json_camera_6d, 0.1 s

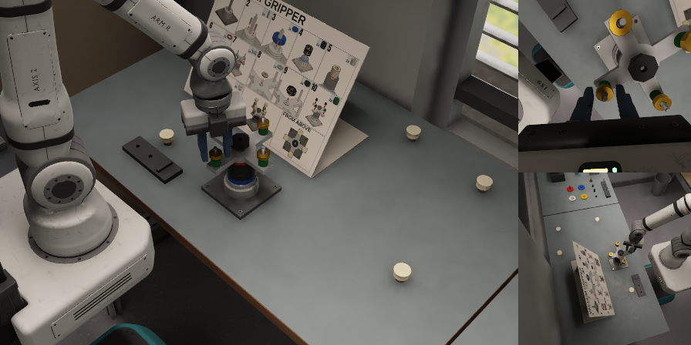R -83 -39 1327, 0 71 71, 96 -19 20, 33. Base. Camera 1068, 0 -70 -71
{"arm": {"position": [-0.083, -0.039, 1.327], "rotation": [-0.279, -0.680, 0.678, 0.960, -0.194, 0.200], "gripper": 0.033}, "base": [0.000, 0.000, 0.000]}

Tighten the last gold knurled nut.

{"arm": {"position": [-0.083, -0.039, 1.327], "rotation": [-0.704, -0.504, 0.500, 0.710, -0.497, 0.499], "gripper": 0.033}, "base": [0.000, 0.000, 0.000]}
